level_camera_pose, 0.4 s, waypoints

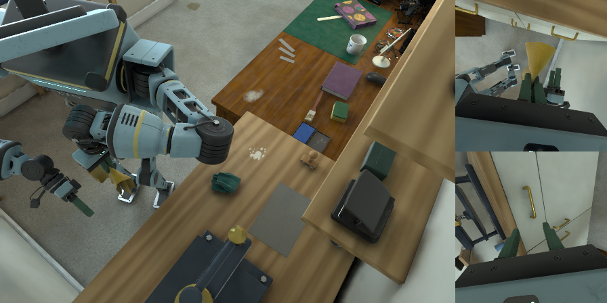R -416 971 359, 66 58 -48, -47 82 34, 47. L -315 789 430, 0 100 0, -59 0 -81, 4. Base. Camera 1827, 4 85 53, 100 -4 0
R396743340566558452453582534047 L421697358500600500441500419004 B500500500

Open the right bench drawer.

R414763322566558452453582534046 L421697358500600500441500419000
